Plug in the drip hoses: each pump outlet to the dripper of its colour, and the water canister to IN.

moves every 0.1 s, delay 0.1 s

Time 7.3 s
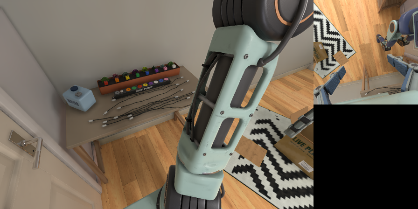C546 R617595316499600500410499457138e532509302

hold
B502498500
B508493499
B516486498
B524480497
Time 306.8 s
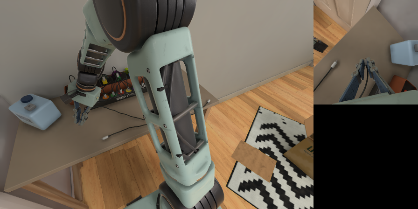C546 R417622344459591488409461515011e496510298

R504499517515488497500
R504500517515489497500
R504500517515489497500
R503500516515489497500
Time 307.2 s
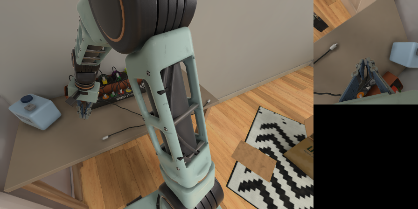C546 R419622351465594502407465489011e496509295

R502500517515488496500
R501500517515488496500
R500500517515489497500
R500501517515489497500
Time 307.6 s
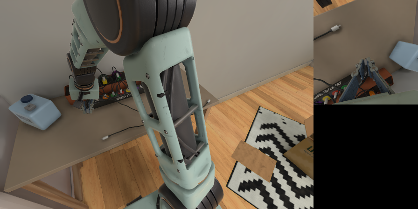C546 R420622359468593517409475465011e495508294

R498501517515488497500
R497501517515488497500
R496501518515489497500
R493501521514490497500
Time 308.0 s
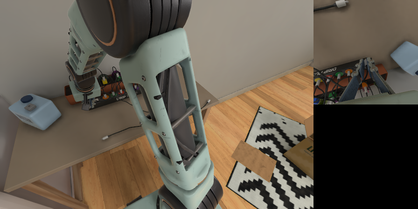C546 R419622366468589532417490446011e494509293

R489502525511492498500
R487501529506496499500
R487501527
R492501517
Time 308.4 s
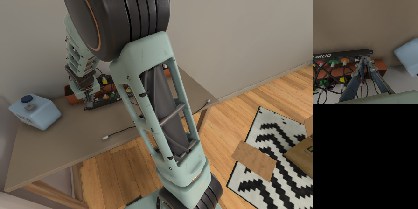C546 R415623378467585540422500437011e489511296

hold
hold
hold
R500500500
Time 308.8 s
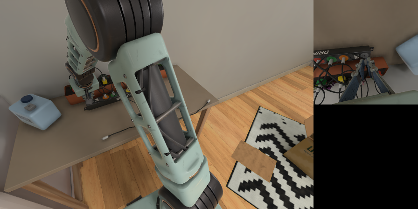C546 R413623381467585541422500437011e487513300

hold
hold
hold
hold
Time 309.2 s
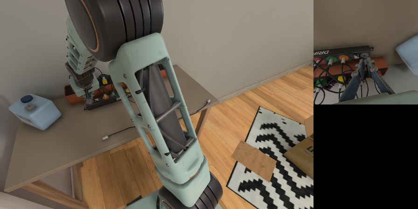C546 R413623381467585541422500437011e487513299

hold
hold
hold
hold
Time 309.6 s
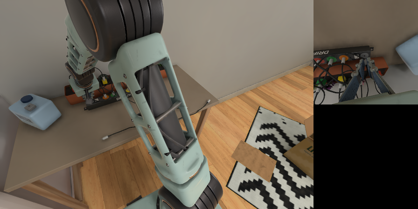C546 R413623381467585541422500437011e487513299

hold
hold
hold
hold
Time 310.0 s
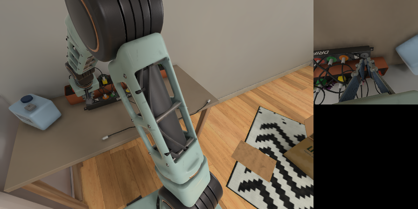C546 R413623381467585541422500437011e487513299

hold
hold
hold
hold
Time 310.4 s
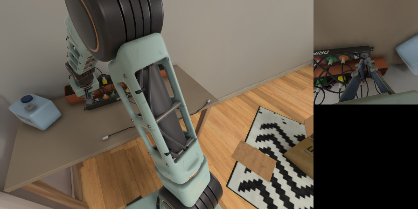C546 R413623381467585541422500437011e487513299

hold
hold
hold
hold
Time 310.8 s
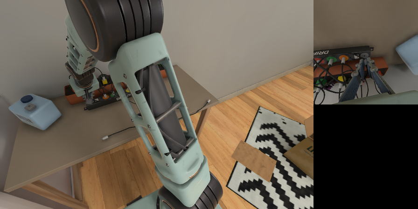C546 R413623381467585541422500437011e487513299

hold
hold
hold
hold
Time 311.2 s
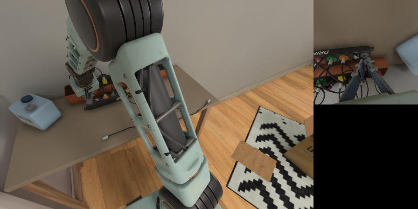C546 R413623381467585541422500437011e487513299

hold
hold
hold
hold
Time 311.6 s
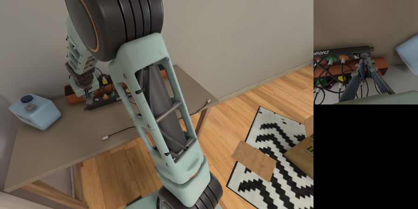C546 R413623381467585541422500437011e487513299

hold
hold
hold
R501505500
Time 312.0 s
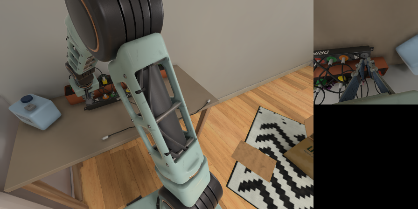C546 R413623381467585541422500437011e487513299

R501509500500500501500
R501509500
R501506500
R500504500
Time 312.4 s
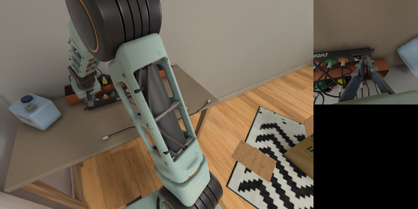C546 R414626380466585541422499437011e486514301

R500503501
hold
R500501500
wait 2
R499502501500504500500
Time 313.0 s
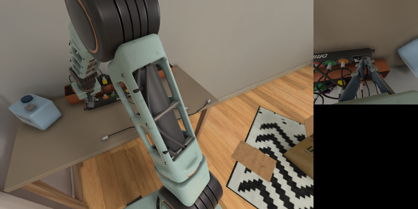C546 R414627381466585541422499437011e486514301

R498503501499508500500
R497504500499511499500
R497507499499513499500
R498509498499515500500
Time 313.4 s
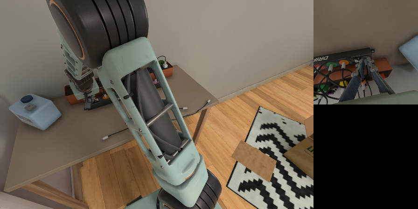C546 R413628381471585544416499446011e481515298

R498510497498516500500
R497511497498517499500
R497511497498519499500
R497510498498519500500
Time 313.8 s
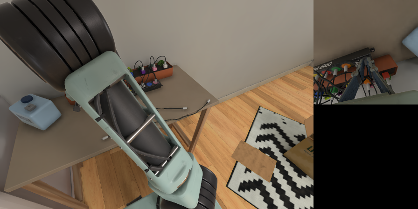C546 R412629381482585549405499467011e470518290

R497509498499516500500
R499509498499502500500
R500508499498488500500
R501508499498482500500
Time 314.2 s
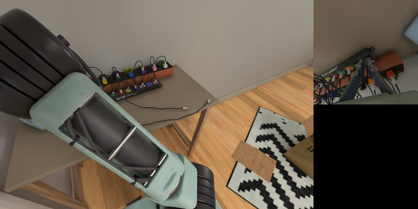C546 R412629381492584553401500486011e463522286

R501508499499482499500
R501508499499489499500
hold
hold
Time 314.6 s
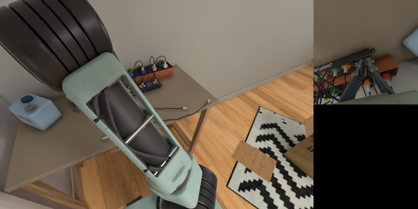C546 R412629381480585549407499464011e471518291

R501509500498491500500
R502509501498484500500
R502509501499482500500
R502509501500481499500
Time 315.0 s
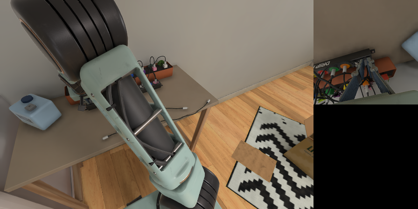C546 R413629381473586544413497451011e479516299

R502509502500480499500
R502509502499482499500
R501509501499489499500
hold
